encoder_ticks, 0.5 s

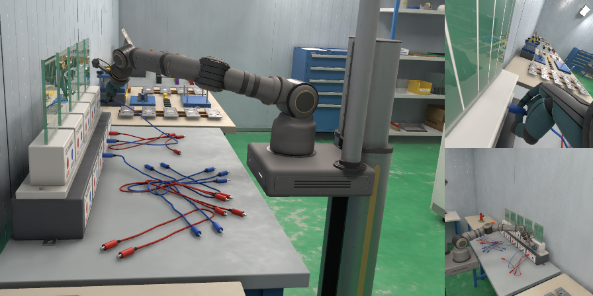R joints -12 75 -83 58 55 56 69, 627 -286 124, 42 -2 -91, -17 -98 -6, 0, tips 11 31 88, 15 48 92, 5 38 52. Torso joints 536. Base. Camera 496 1406 439, -15 -95 -26, -99 15 5
1912,2899,1104,2702,2673,2681,2836,0,11,31,88,15,48,92,5,38,52,536,0,0,2048

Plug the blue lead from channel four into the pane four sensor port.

1869,2920,1083,2746,2650,2631,2846,0,18,48,79,20,30,79,5,38,52,536,0,0,2048
